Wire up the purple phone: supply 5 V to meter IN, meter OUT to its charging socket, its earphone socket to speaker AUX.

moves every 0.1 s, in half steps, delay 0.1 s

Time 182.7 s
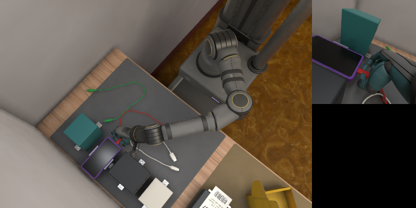C573 R465780295470589467427500568002t513528590i516548592m505538552e574735319

hold
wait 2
Rt503511495i502489493
Rt499500500i500499500
Rt500499500i500501500
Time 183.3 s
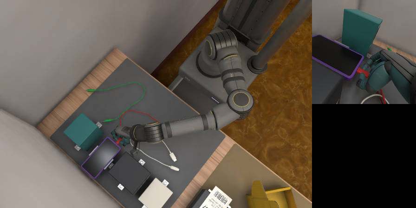C573 R465780295471589466424500565002t514528590i516547592m505538552e575734319

Rt500498500i500502500
Rt501498500i500502500
Rt500497500i499503500
Rt500494500i499508499m500499504
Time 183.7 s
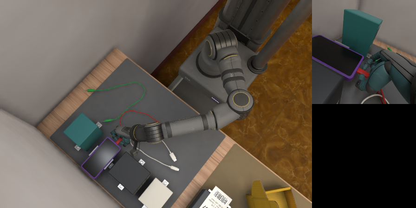C573 R465780295471589466424500565005t513526590i516549592m505538552e575734319

Rt500496500i499507499m500500505
Rt501499500i500504499m500500506
Rm500500505
Rt501502500m500500504
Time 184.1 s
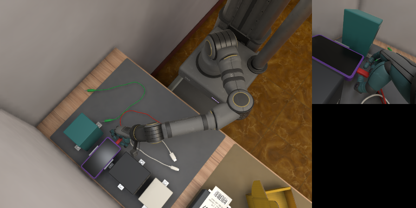C573 R465780295471589466424500565013t514522590i515556591m505537558e575734319

Rm500499503
Rm500500502
hold
Rm500500501
hold
R501498502
R502492506e509504501
R505484509
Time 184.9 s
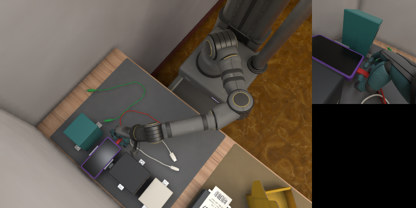C573 R465780295471589466424500565011t515523590i515556591m505537562e575734319

R511476513500496500500
R518470515502490499500t499498500i499501500
R524470512503478497500
R529476509507466495500
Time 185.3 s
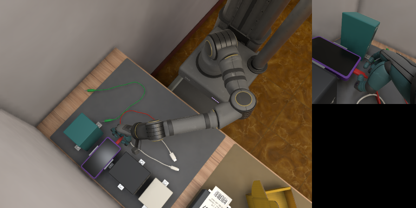C573 R467777296472589466423500564011t515523590i515556591m505537562e577732320

R530486501509452495500t500499500
R531494493512442493500
R531498486515434494500
R532500482515430494500e483408540
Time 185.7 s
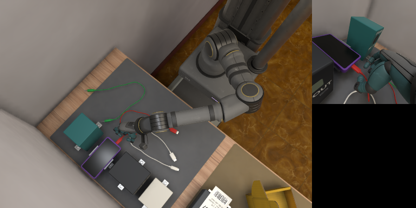C573 R471774297480591464413500549013t514522590i514557591m505537562e580722323

R533502479514428497500
R534504477514428497500
R537504473513426500500
R541504472509426501500
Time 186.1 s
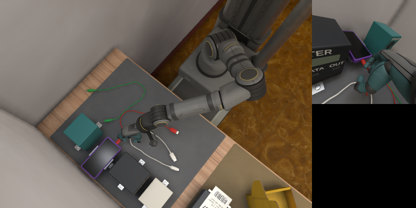C573 R478775293497595468400500508013t514521590i514557591m505537562e577707330

R546504470504426500500e443424564
R551504466500426500500e443440560
R555504465497426499500e449458547
R558504461493426498500e455474534
